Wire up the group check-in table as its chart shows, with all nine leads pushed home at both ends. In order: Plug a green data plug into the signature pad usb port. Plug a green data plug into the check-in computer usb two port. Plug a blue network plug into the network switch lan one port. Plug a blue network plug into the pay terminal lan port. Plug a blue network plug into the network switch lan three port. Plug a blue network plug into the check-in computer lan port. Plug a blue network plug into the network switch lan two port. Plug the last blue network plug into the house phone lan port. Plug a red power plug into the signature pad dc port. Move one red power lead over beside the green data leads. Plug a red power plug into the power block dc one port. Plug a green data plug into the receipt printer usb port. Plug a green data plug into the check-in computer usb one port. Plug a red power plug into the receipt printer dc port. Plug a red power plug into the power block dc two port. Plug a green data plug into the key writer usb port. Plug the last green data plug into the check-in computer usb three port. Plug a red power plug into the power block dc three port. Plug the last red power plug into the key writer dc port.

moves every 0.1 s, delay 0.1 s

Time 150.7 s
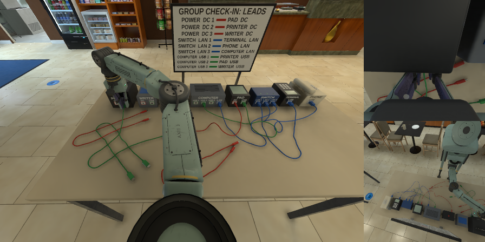C546 R421611388500600501600500502015e492563334 E500546

R500500504
R500500501
hold
hold
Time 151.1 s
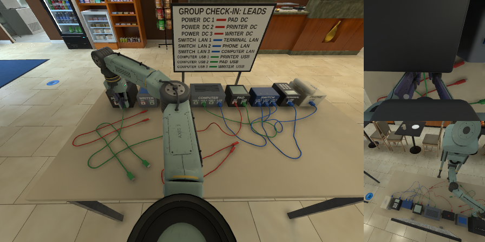C546 R421611388500600502600500502015e493563334 E500546

R500500500500500500500
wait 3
R500500500500500500516
hold
hold
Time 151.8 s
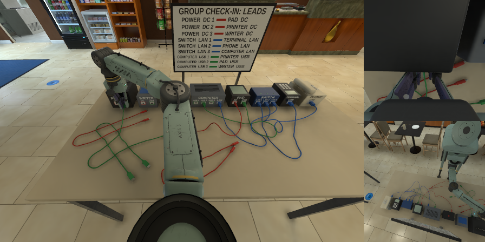C546 R421611388500600502600500502018e493563334 E500546

hold
hold
R500492493
R501481483498500500500
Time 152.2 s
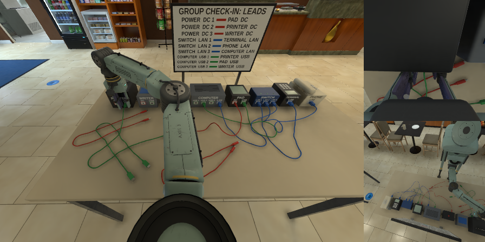C546 R421611387500600502600500502031e494563334 E500546

R511479472498506500500
R525489462499515500500e544493498
R539498460499523500500e557496495
R549501464499529500500e560499491
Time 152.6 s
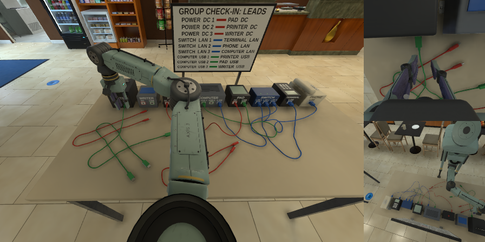C546 R426604376500600501600500492031e504560333 E500546

R554502467499533500500e561499486
R555502468498534500500e560498481
R555503468498534500500e557497477
R555503469499534500500e556498472
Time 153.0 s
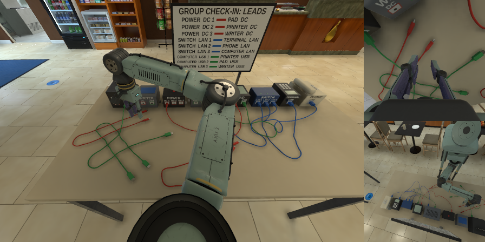C546 R451605359500600501582501443031e537559324 E500546

R553502470499533500500e552498469
R549502472498531500500e546499468
R539502477498525500500e536498471
R529502483499518500500
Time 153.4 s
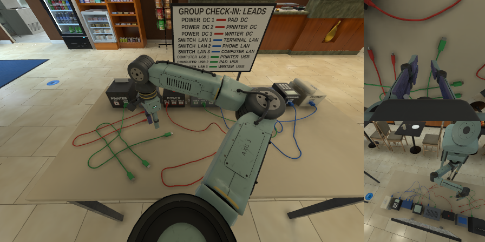C546 R473606346500600501547501412031e557558310 E500546

R518501490499511499500
hold
hold
R500503500
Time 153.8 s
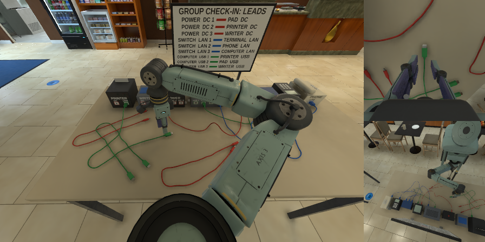C546 R479606342500600500534500406031e561558306 E500546

R502514500500501500500
R503526500
R502528500
R501521500
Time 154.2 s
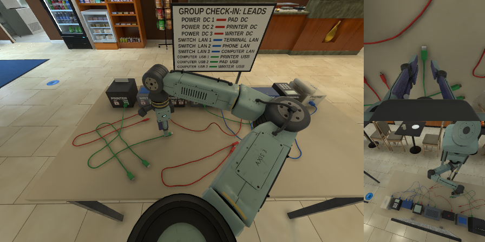C546 R480612342500600500533500406031e562561306 E500546

R501511500
hold
R500500500
R499500500500500500469
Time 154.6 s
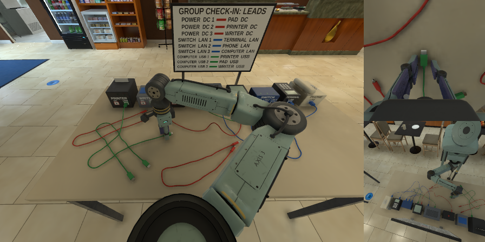C546 R480618342500600500533500406031e563564306 E500546

hold
R500500500
hold
hold
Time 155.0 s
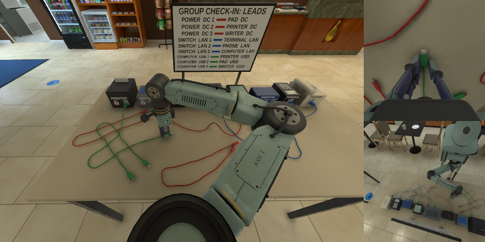C546 R480618342500600500533500406016e563564306 E500546

hold
hold
hold
hold
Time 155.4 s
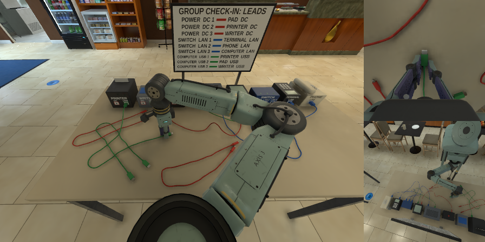C546 R480618342500600500533500406015e563564306 E500546

hold
R500484500500500499500e498486499
R502467502501498498500e495478499
R513461508501489498500
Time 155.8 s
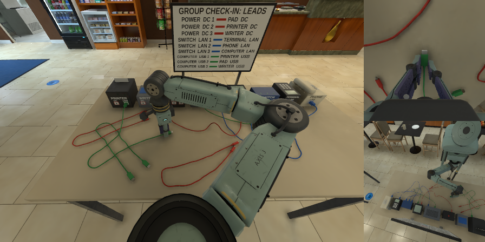C546 R480613342501600501534500406015e562562306 E500546

R526464517500478499500e507483487
R537478525499467500500e513489482
R543492529500461499500e514501484
R547500532500458499500e513500484
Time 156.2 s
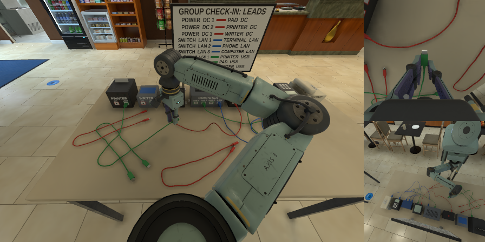C546 R493601351501600501567500426015e565555301 E500546

R548502533500457499500e511503487
R546507534501458500500e509516494
R544515537501460500500e506520499
R529520538501473499500
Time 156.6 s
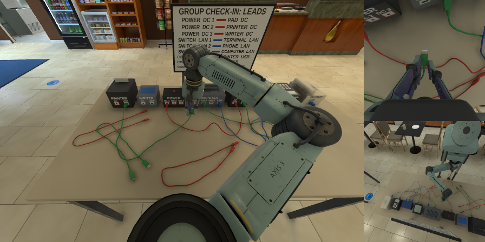C546 R515604367499600502599501487015e570561296 E500546

R515521540501485499500
R505515534501493499500
R501508525
R499503513
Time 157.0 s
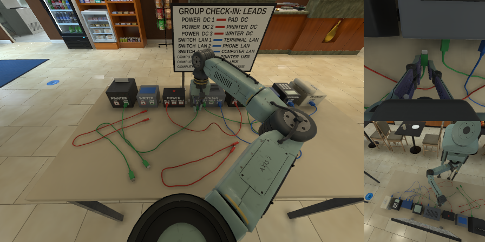C546 R520611381499600502600501501015e565566304 E500546

hold
hold
hold
hold
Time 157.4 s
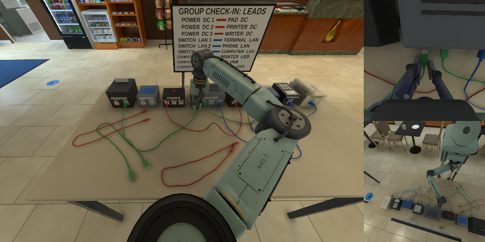C546 R520611383500600503600500501015e565566304 E500546

R499500502
R499500505
R500501506
R500501505
R500500505
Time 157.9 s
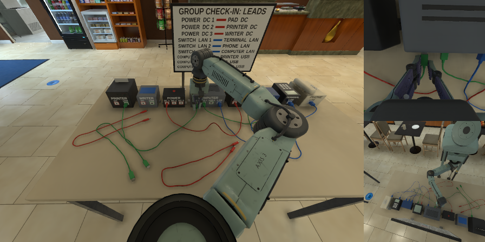C546 R520611384500600502600500501015e564566306 E500546

R500499505
R500500505
R500500506
R500500507e497496502
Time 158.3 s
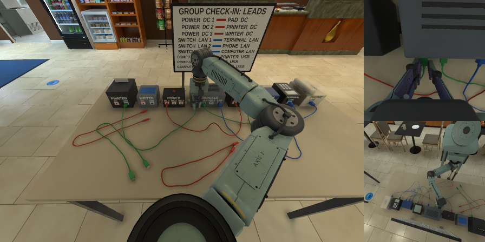C546 R520611386500600502600500501015e562566307 E500546

R500500508
R500500509
R500500509
hold
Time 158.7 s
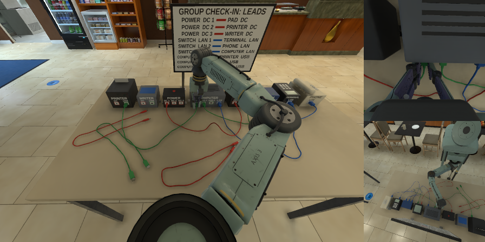C546 R520611388500600501600500501015e561565308 E500546

hold
R500500504
R500500501
hold
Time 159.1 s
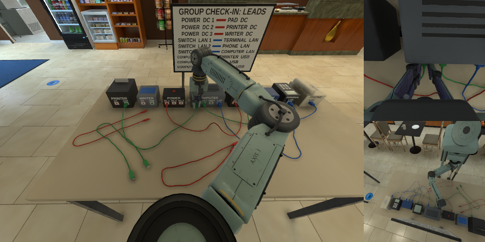C546 R520611388500600501600500502015e561565309 E500546

hold
R500500500500500500500
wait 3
R500500500500500500516
hold
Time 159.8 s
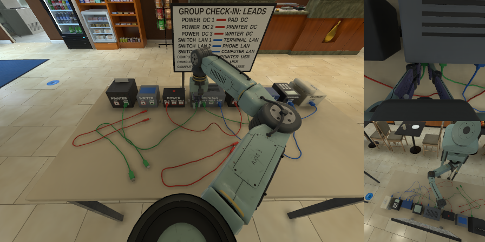C546 R520611388500600502600500501015e561565308 E500546

hold
hold
R500497498
R500487490
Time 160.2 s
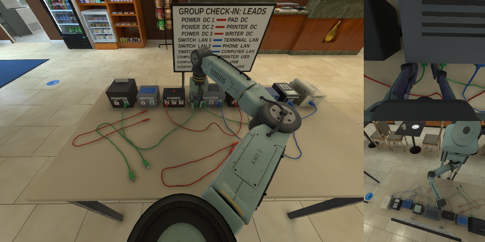C546 R520611388500600502600500501031e561565308 E500546

R497480482498501500500
R483484477498507500500
R467493477499513500500e498492500
R453499487500518500500e487492511
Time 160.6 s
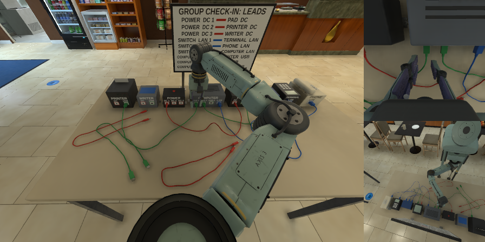C546 R514605380500600500600500494031e563561306 E500546

R444501498500521500500e475493522
R440502503499523500500e468494526
R442502503500522500500e466495525
R441502503500522501500e464496524
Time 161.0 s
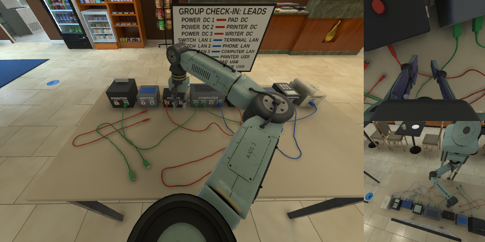C546 R490605379501600500593499463031e550558316 E500546

R442502503500523501500e463496522
R442502503501523501500e460496521
R442501503501522500500e457496519
R446502503500520500500e458498516
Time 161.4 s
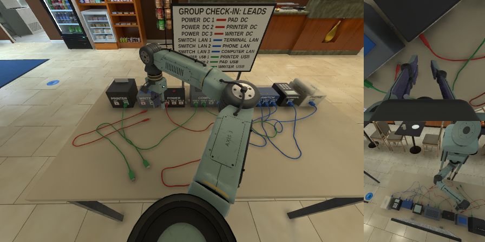C546 R465606380500600500575500434031e532557326 E500546

R453502502500518501500e463498512
R466501501501514501500
R476500501501509501500
R488500501501504500500
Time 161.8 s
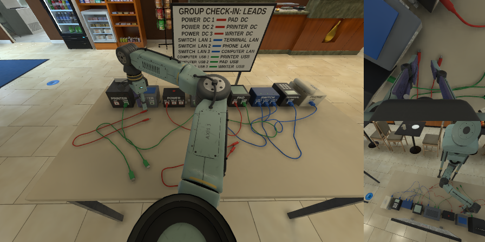C546 R446606381500600500556499417031e518556330 E500546

hold
R501500500500500501500
hold
R500503501500500500494
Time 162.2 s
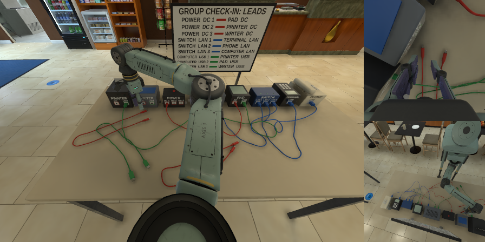C546 R444606382500600500554500416031e518556330 E500546

R500516503500501500500
R500527505500502500500
R500528504
R500521501
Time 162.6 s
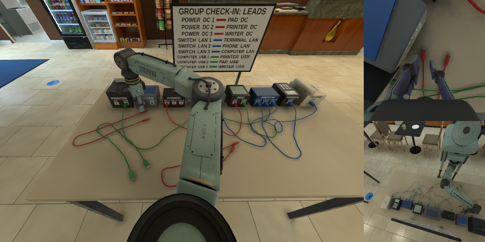C546 R444614383500600500553500415025e518561331 E500546

R500511500
hold
hold
R500500500500500500475
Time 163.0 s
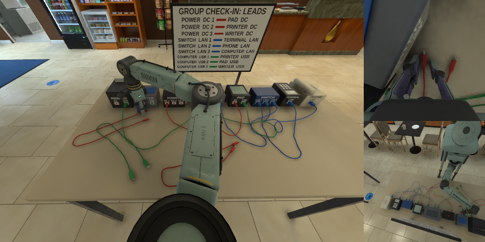C546 R444618383500600500553500415025e518563331 E500546

Re500495499
hold
hold
hold
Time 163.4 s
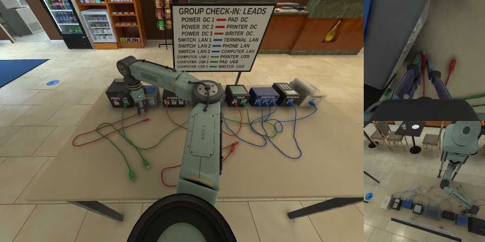C546 R444618383500600500553500415011e518562331 E500546

hold
hold
hold
hold
